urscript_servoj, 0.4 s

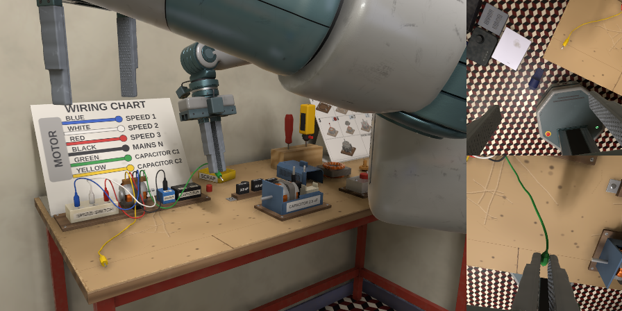R joints 101 49 -104 116 -71 81 -85, 486 -220 934, -22 12 -97, -52 -85 1, 12. L joints 110 36 -81 112 -66 102 -100, 501 147 1133, 0 0 -100, 0 -100 0, 128. Torso joints 663. Base. Camera 100 611 1174, 37 -90 -22, -92 -38 0
servoj([1.7679, 0.8525, -1.8090, 2.0234, -1.2434, 1.4195, -1.4802]) # right
rq_move(232) # right
servoj([1.9270, 0.6253, -1.4195, 1.9621, -1.1602, 1.7823, -1.7373]) # left
rq_move(0) # left
set_torso([0.663])
set_base([0.000, 0.000, 0.0000])

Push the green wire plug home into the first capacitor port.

servoj([1.8679, 0.8360, -1.8587, 2.1206, -1.5467, 1.4470, -1.3181]) # right
rq_move(255) # right
servoj([1.9264, 0.6255, -1.4198, 1.9629, -1.1611, 1.7815, -1.7371]) # left
set_base([0.000, 0.000, 0.0001])
